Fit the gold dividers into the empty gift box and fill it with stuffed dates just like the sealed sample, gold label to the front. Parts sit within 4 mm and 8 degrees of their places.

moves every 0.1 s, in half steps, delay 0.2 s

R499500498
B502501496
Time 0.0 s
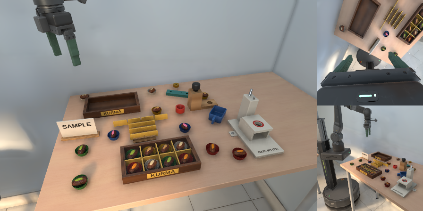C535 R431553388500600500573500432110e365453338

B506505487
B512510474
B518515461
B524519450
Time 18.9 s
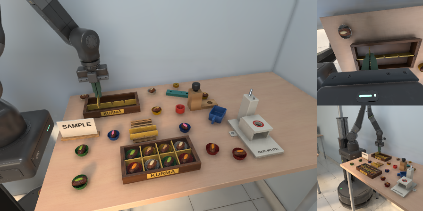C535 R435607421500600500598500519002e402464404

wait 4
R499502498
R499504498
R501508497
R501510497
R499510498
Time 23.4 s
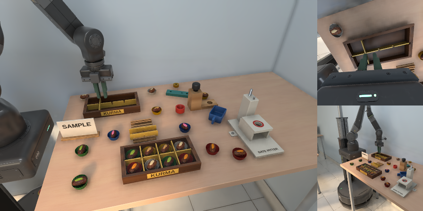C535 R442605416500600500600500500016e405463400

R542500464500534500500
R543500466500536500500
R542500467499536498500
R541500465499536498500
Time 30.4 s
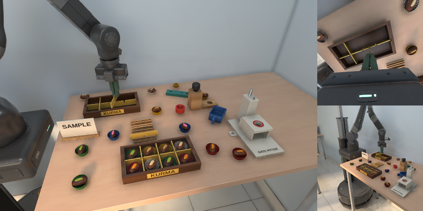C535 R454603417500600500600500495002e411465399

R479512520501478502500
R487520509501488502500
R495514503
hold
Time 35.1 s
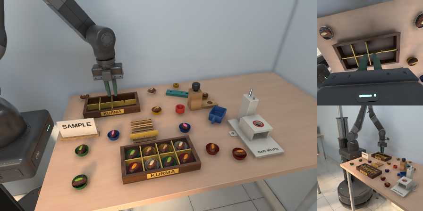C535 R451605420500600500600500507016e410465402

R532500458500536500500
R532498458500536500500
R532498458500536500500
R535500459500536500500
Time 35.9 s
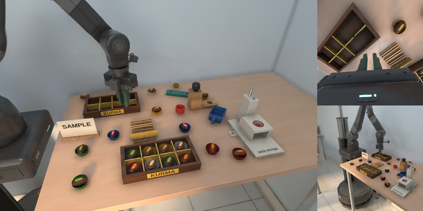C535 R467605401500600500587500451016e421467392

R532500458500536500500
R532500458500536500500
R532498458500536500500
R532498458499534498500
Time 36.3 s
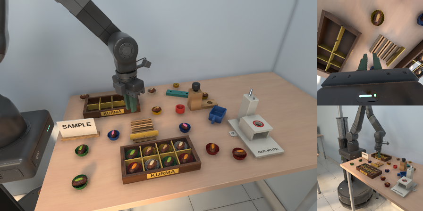C535 R474605393500600501573500432016e424468388

R532498458497534499500
R533498460500536500500
R533500460500536500500
R531500459500536500500
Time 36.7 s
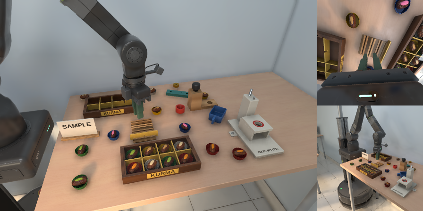C535 R481605384500600500552500415016e429469383

R529500460500534500500
R527504466499530498500
R519514476499520498500
R511520487500512500500
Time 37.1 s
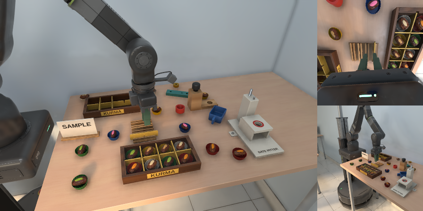C535 R489605375500600500528500404016e434471379

R503514494
hold
hold
hold
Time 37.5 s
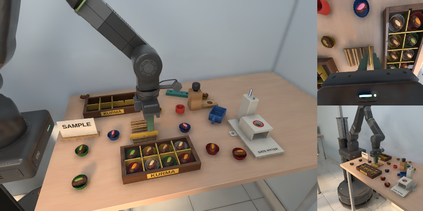C535 R491609372500600500520500402016e438474377

hold
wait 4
R498510501
R498524501
R498528501
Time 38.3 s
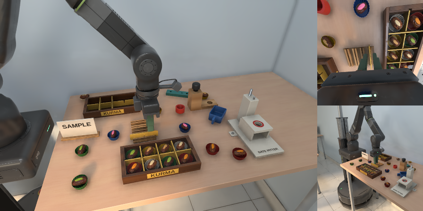C535 R491609372500600500520500402016e438474377

R498524501
R496518500
R497514499
hold
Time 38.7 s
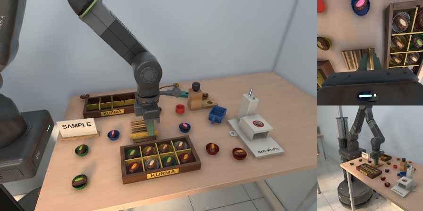C535 R491615373500600500520500402016e441477378

hold
R498498501500502500484
hold
hold
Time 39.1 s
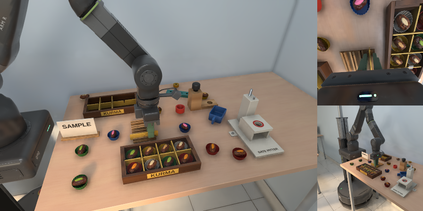C535 R491616373500600500520500402016e443478378

hold
hold
hold
hold
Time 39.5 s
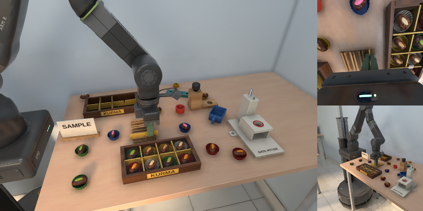C535 R491616373500600500519500402003e443478378

hold
R497476499
R498454501500498500500
R494444505500494500500
R489448514500488500500
R483466524500478500500
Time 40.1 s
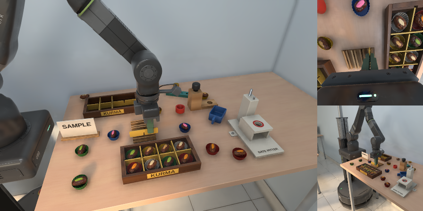C535 R491611373500600500520500402002e439475378

R477484534500470500500
R476494540500466500500
R475498542500466500500
R473500543500464500500
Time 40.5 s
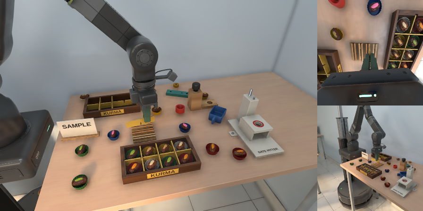C535 R488604378500600500535500406002e432471379

R473498543500464500500
R474498541502464499500
R474500541502464499500
R474500541500464500500
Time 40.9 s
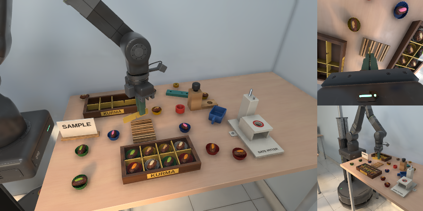C535 R482603388500600500559500419002e429469385

R475498542500464500500
R475498542500466500500
R474498541500466500500
R474498541500464500500
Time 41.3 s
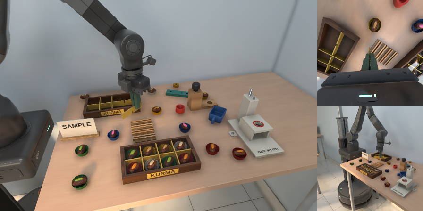C535 R477604397500600500579500438002e425468389

R474498541500464500500
R475498542501464502500
R475500542503464501500
R474500541502464499500
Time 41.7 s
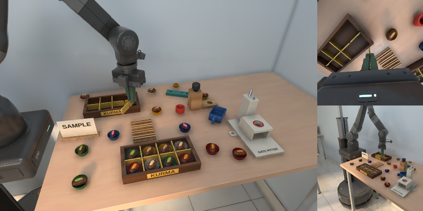C535 R472604406500600500592499462002e421468394

R472498542500464500500
R472498542500464500500
R474500541500466500500
R475502538500466500500
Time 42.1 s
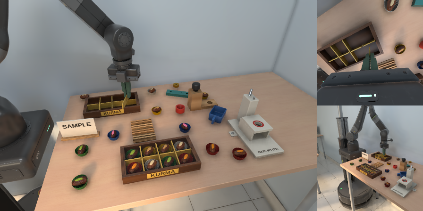C535 R466603416500600500599500488002e418468399

R477504534500470500500
R485512523500478500500
R491518514503488501500
R496514505503496501500
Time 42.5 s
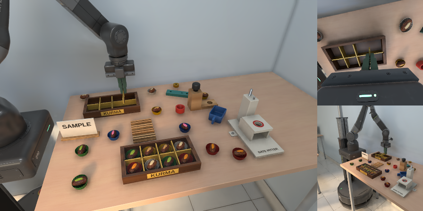C535 R461604425500600500599500514002e415468403

hold
hold
hold
hold
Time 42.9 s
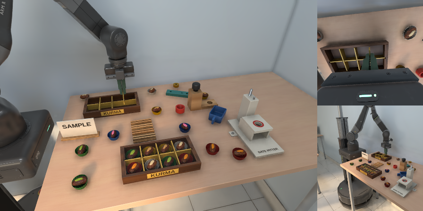C535 R460607427500600501598500519002e416470406

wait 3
R499500498
R499504498499498498500
R499508498
R499510498500500500500
R499510498
R499510498
